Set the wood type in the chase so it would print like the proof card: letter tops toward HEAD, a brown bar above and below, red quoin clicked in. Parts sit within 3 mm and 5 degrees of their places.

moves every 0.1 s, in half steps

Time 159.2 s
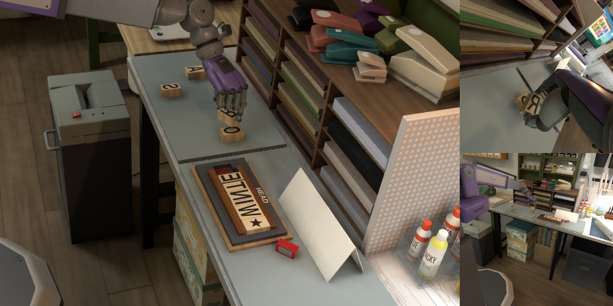C538 R518695540501600496573496432024t515516622i515577623m506533576r492529569l483531561e472639552

R497498456498462498500
R497496454498464496500
R499498454500464496500
R499498456500462498500
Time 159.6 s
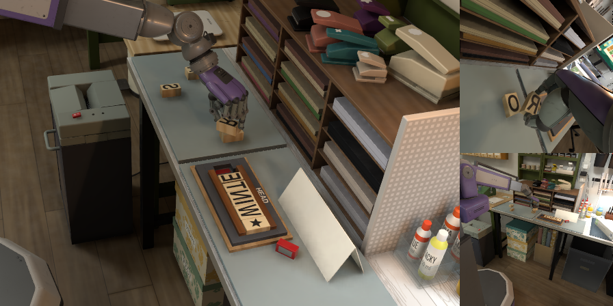C538 R518695530504600496589494456024t515516622i515577623m506533576r492529569l483531561e466639538

R497498456498462498500
R497498456498464496500
R497500456500464496500
R497500454500462498500
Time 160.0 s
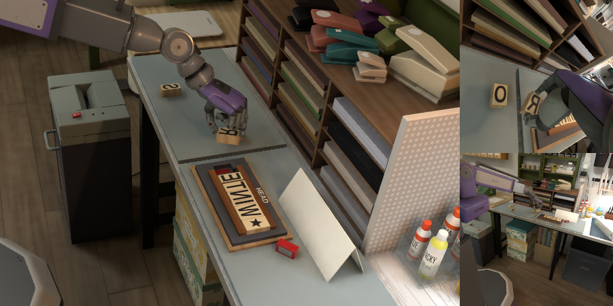C538 R517695520507600496598492483024t515516622i515577623m506533576r492529569l483531561e462639523

R499500454498462498500
R499500456498462496500
R497500456500462496500
R497500456500462498500
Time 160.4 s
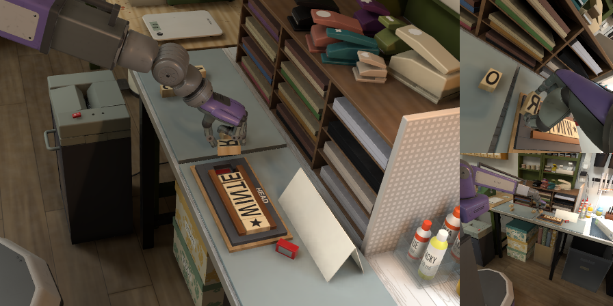C538 R517695511511599498599490511024t515516622i515577623m506533576r492529569l483531561e461640508

R499502454500462498500
R499504458500466498500
R498504466500474498500
R497504476500484498500
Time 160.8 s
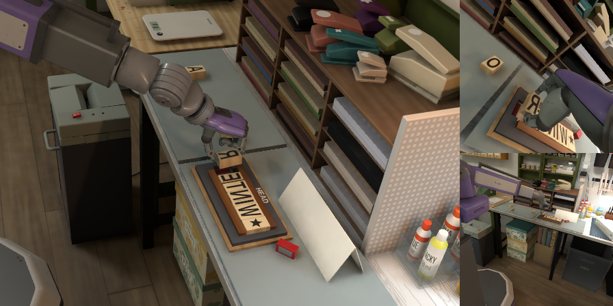C538 R517696502512599500594488533024t515516622i515577623m506533576r492529569l483531561e463641494

R498504486
R499502494
hold
hold
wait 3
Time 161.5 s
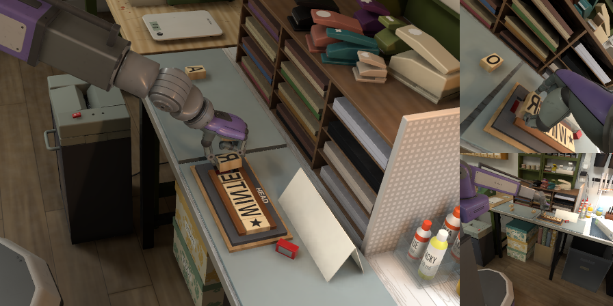C538 R517697501513599500593488534024t515516622i515577623m506533576r492529569l483531561e463642492

R498500502
hold
hold
hold
R496506500
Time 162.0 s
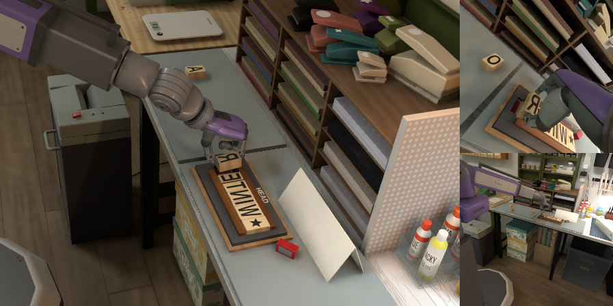C538 R517697501513599500593488534024t515516622i515577623m506533576r492529569l483531561e463642492

R496514498
R496512498
R498506500
R496502498498500500500
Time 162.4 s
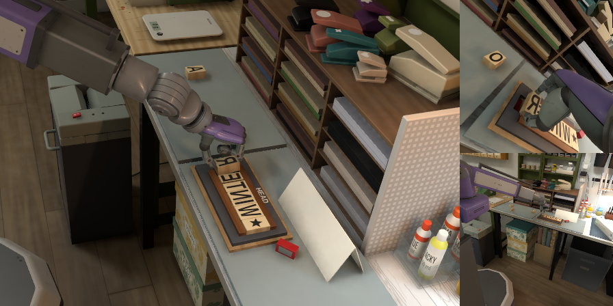C538 R517700501513599500593488534024t515516622i515577623m506533576r492529569l483531561e462645492

R496500496
R499502494497500506500
R505504491495500513500
R508506495496500515500
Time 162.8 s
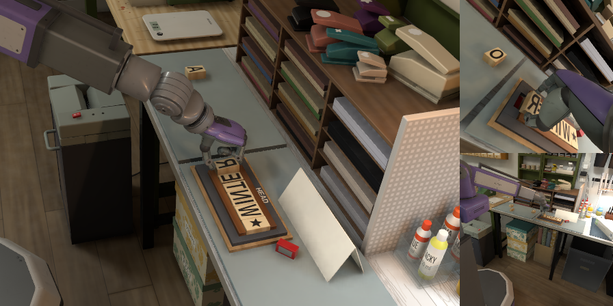C538 R517700500508600497594494534024t515516622i515578623m506533576r492529569l483531561e464644492

R506504499495500513500
R504504500499500508500
R502506500503500506500
hold
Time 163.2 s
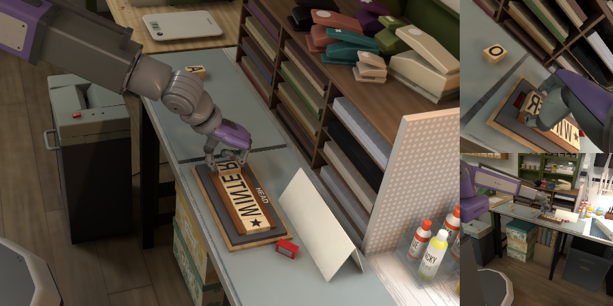C538 R518702500501600497594500534024t515516622i515577623m506533576r492529569l483531561e469644492

hold
hold
Rt500502500i500496500r500500499
R500500498t500501500i500501500r500500501l500500501
R500502498t500499500r500500499l500500499
